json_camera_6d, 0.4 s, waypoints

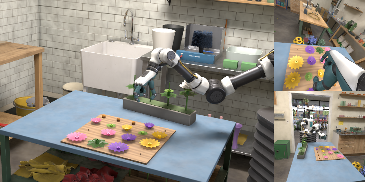R 39 44 1848, 5 98 17, -84 13 -53, 37, tips 16 11 113, 15 83 114, 7 44 74, -10 40 66, -22 39 59. Base. Camera 1702, 6 -95 -32
{"arm": {"position": [0.039, 0.044, 1.848], "rotation": [0.539, 0.112, -0.834, -0.840, 0.132, -0.526], "gripper": 0.037, "thumb": [0.016, 0.011, 0.113], "index": [0.015, 0.083, 0.114], "middle": [0.007, 0.044, 0.074], "ring": [-0.010, 0.040, 0.066], "little": [-0.022, 0.039, 0.059]}, "base": [0.000, 0.000, 0.000]}

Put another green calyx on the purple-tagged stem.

{"arm": {"position": [0.028, 0.194, 1.898], "rotation": [0.382, 0.148, -0.912, -0.924, 0.066, -0.376], "gripper": 0.038, "thumb": [0.016, 0.011, 0.113], "index": [0.015, 0.083, 0.114], "middle": [0.007, 0.044, 0.074], "ring": [-0.010, 0.040, 0.066], "little": [-0.021, 0.039, 0.059]}, "base": [0.000, 0.000, 0.000]}
